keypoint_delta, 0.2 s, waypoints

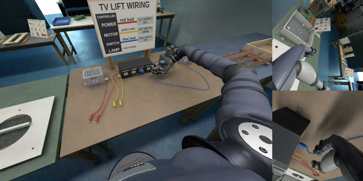R 118 406 556, -98 11 -18, 10 99 2, 19, tips 15 30 125, 24 64 126, 6 64 125, -10 40 63, -22 39 56. L -586 83 121, -46 11 88, 80 -40 46, 96, tips 15 12 123, 21 -106 124, 4 -106 125, -13 -107 122, -28 -104 102. Base. Head -22 49. Camera 500, 0 76 65, 100 0 0

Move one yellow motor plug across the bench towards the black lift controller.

R500500500499495500500504501t500500500i500500500m501501500r500500502l500500502 L500500500 B500500500
